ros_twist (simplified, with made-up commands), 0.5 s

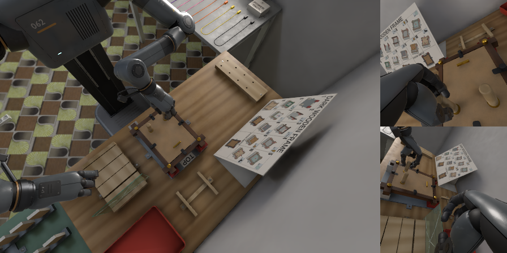R 542 -258 247, 1 1 -100, 49 87 1, 9, tips 17 28 108, 25 64 109, 6 44 75, -13 40 66. L 474 79 117, 0 -2 -100, -94 -35 1, 17, tips 17 -30 123, 25 -64 124, 6 -63 124, -13 -40 67. Base. Camera 751 -66 805, -22 26 -94, 68 73 4

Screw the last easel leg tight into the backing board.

right_twist: {linear: {x: 0.000, y: 0.000, z: 0.000}, angular: {x: 0.00, y: 0.00, z: 0.00}}
right_gripper: {position: 0.009}
right_thumb: {thumb_x: 0.000, thumb_y: 0.000, thumb_z: 0.000}
right_index: {index_x: 0.000, index_y: 0.000, index_z: 0.000}
right_middle: {middle_x: 0.000, middle_y: 0.000, middle_z: 0.000}
right_ring: {ring_x: 0.000, ring_y: 0.000, ring_z: 0.000}
left_twist: {linear: {x: 0.001, y: -0.001, z: 0.002}, angular: {x: 0.02, y: 0.00, z: -0.48}}
left_gripper: {position: 0.013}
left_thumb: {thumb_x: 0.000, thumb_y: 0.003, thumb_z: 0.000}
left_index: {index_x: -0.001, index_y: 0.008, index_z: 0.002}
left_middle: {middle_x: 0.000, middle_y: 0.001, middle_z: 0.001}
left_ring: {ring_x: 0.000, ring_y: 0.000, ring_z: 0.000}
cmd_vel: {linear: {x: 0.000, y: 0.000}, angular: {z: 0.000}}
